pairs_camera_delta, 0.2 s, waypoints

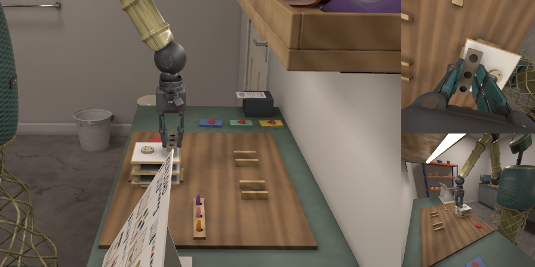R -81 14 1356, 0 93 38, -100 0 -2, 28. Base. Camera 660, 2 -93 -38

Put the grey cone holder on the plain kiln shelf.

position x=-6 y=+5 z=+2 rotation rx=-0.1 ry=+0.3 rz=+0.6 grip=-6 | base forward=+0 left=+0 turn_left=+0.0
